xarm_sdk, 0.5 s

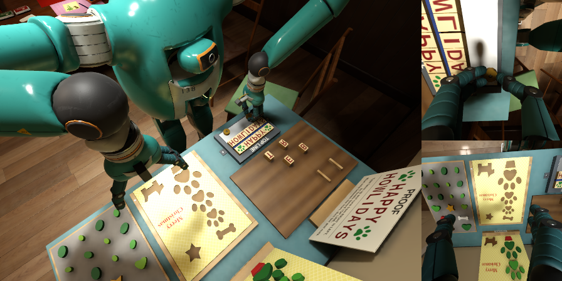R 371 -289 265, 0 0 -100, 0 100 0, 126, tips 0 -75 146, 12 74 147, -12 74 147. L 256 151 35, -1 0 -100, -100 8 1, 16, tips 0 16 145, 12 -17 146, -12 -16 146. Base. Camera 572 -279 664, -43 31 -85, 63 78 -3
right.set_servo_cartesian([371.4, -289.2, 265.4, 179.9, 0.0, 179.9])
right.set_gripper_position(850)
right.move_thumb(0.0, -74.9, 145.6)
right.move_index(11.5, 73.6, 146.7)
right.move_middle(-11.5, 73.6, 146.7)
left.set_servo_cartesian([256.4, 150.8, 35.5, 179.5, -0.1, -94.5])
left.set_gripper_position(106)
left.move_thumb(0.0, 16.4, 145.0)
left.move_index(11.5, -16.9, 146.4)
left.move_middle(-11.5, -16.0, 146.5)
base.move(0.0, 0.0, 0.0)

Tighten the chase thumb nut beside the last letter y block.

right.set_servo_cartesian([371.5, -289.2, 265.1, 179.9, 0.0, 179.9])
left.set_servo_cartesian([257.0, 151.2, 35.5, 179.7, -0.5, -111.9])
left.set_gripper_position(3)
left.move_thumb(0.0, -5.6, 134.0)
left.move_index(11.5, 1.7, 138.6)
left.move_middle(-11.5, 0.8, 140.1)
base.move(-0.1, -0.1, 0.0)
